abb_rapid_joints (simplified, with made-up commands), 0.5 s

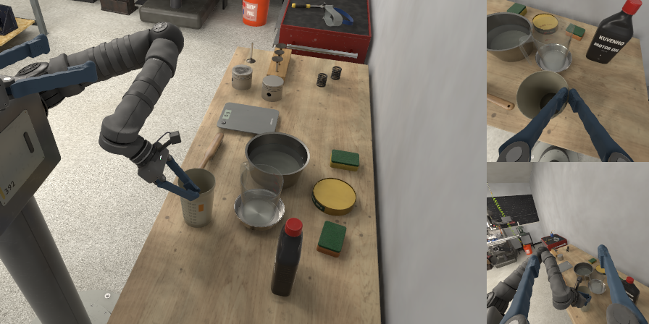R joints 94 39 -20 129 -116 86 14, 349 -56 1504, 49 87 -7, 87 -49 2, 124. L joints 110 30 -106 131 -155 107 77, 510 94 1054, 67 8 -74, 13 -99 0, 2. Camera 736 -598 1845, -10 73 -68, 98 18 5
T_ROB_R: MoveAbsJ [94.2,39.1,-20.3,128.8,-115.9,86.3,14.0], v10, fine, tool0;
T_ROB_R: g_MoveTo 124.0;
T_ROB_L: MoveAbsJ [109.9,29.6,-105.7,131.0,-155.1,107.2,77.1], v10, fine, tool0;
T_ROB_L: g_MoveTo 1.7;

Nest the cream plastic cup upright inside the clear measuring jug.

T_ROB_L: MoveAbsJ [120.4,28.2,-99.0,121.3,-142.1,113.1,67.0], v200, fine, tool0;
T_ROB_L: g_MoveTo 0.0;
